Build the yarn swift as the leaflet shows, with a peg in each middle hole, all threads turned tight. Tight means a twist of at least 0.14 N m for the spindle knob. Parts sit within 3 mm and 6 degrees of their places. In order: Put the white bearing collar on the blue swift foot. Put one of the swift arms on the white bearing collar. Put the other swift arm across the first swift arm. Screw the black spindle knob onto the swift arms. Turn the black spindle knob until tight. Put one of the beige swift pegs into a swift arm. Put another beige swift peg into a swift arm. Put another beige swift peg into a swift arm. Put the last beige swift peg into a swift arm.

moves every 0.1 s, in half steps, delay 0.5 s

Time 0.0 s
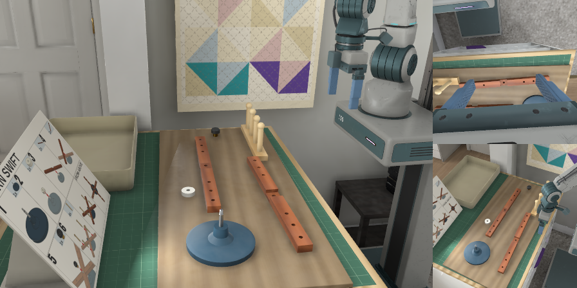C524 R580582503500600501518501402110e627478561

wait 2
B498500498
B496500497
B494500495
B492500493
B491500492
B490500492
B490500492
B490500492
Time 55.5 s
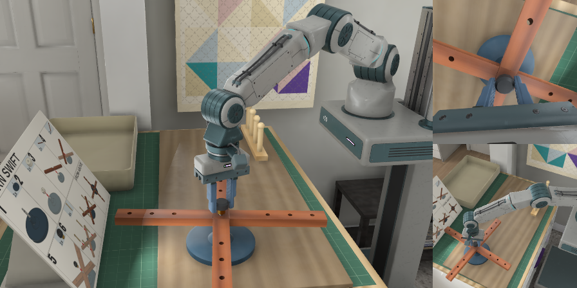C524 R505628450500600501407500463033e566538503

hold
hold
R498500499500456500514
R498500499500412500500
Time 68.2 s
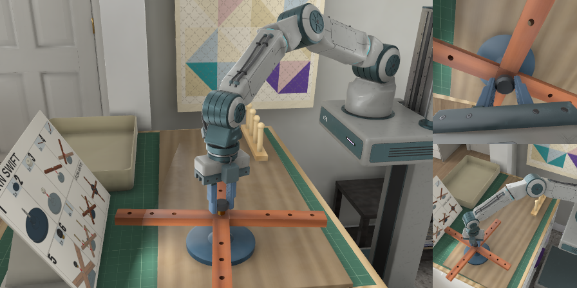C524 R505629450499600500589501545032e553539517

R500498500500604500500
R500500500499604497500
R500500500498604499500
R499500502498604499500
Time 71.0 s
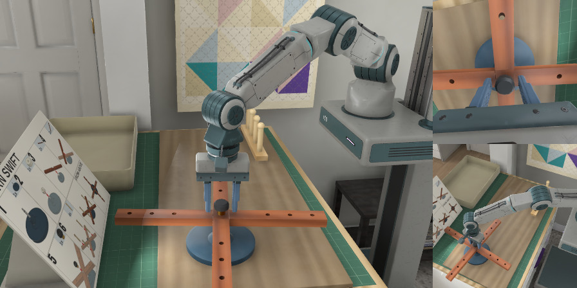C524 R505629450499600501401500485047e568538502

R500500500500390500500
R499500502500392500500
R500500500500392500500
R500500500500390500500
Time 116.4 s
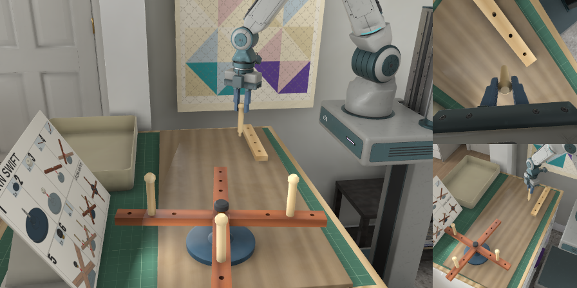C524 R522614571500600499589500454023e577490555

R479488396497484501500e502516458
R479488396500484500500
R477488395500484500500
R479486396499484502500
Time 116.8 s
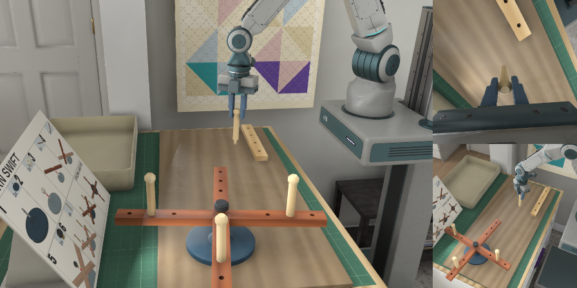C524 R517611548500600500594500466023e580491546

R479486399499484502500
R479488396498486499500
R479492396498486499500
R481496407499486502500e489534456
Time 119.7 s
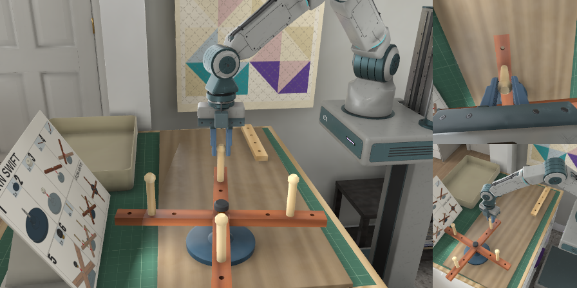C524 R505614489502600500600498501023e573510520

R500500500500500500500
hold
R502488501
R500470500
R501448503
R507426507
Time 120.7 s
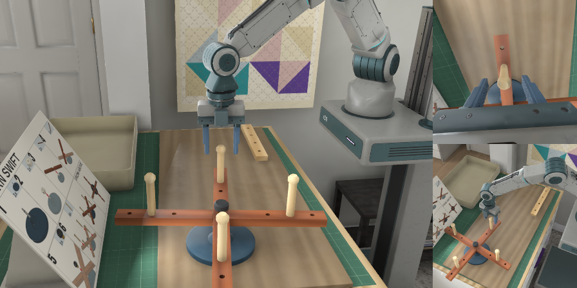C524 R505611488502600500600498501060e573509520

R534472525
R523492516
R512502508
hold
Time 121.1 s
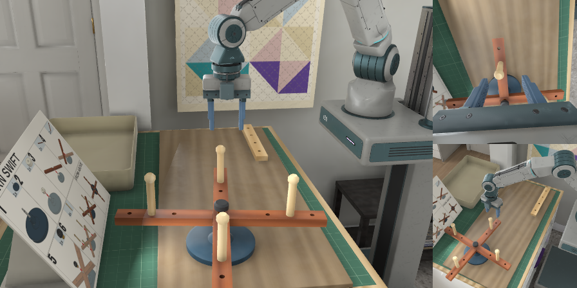C524 R509595492502600500600498501060e581500525

hold
R500500500
hold
hold
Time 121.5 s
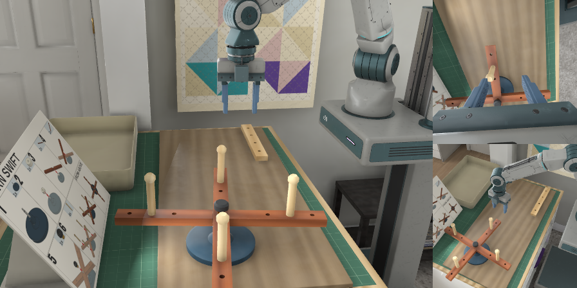C524 R516588497502600500600498501060e588493531

hold
hold
hold
hold
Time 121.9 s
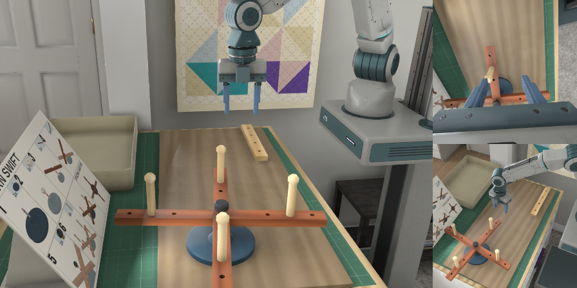C524 R517589497502600500600498501060e588493531

hold
hold
hold
hold
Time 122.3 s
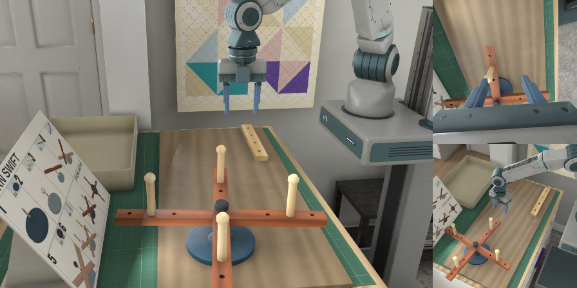C524 R517589497502600500600498501060e588493531

hold
hold
hold
hold
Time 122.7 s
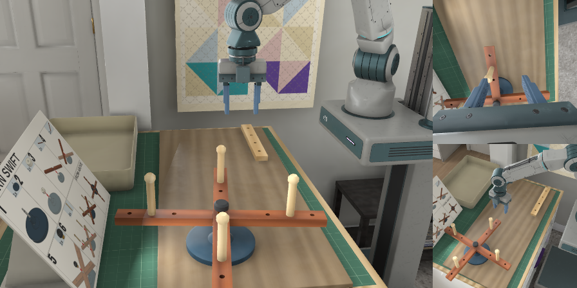C524 R517589497502600500600498501060e588493531

done
